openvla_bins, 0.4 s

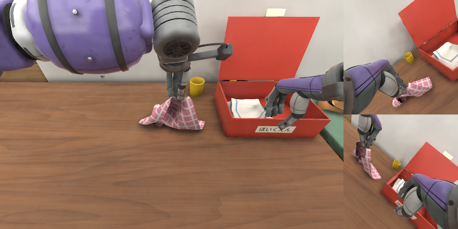R 259 8 398, 0 73 68, -17 -67 72, 28, tips 15 26 124, 21 68 125, 4 68 125, -13 69 121. L 23 -56 444, 0 73 68, -4 68 -73, 0, tips 14 -38 125, 20 -50 126, 3 -49 126, -12 -47 122. Base. Head 0 43. Camera 435, 0 -73 -68

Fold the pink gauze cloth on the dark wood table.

128 128 128 128 128 128 74 128 128 128 128 128 128 128 128 128 128 128 128 126 156 119 128 132 132 0 128 128 128 128 128 128 128 128 128 128 128 128 128 128 128 128 128
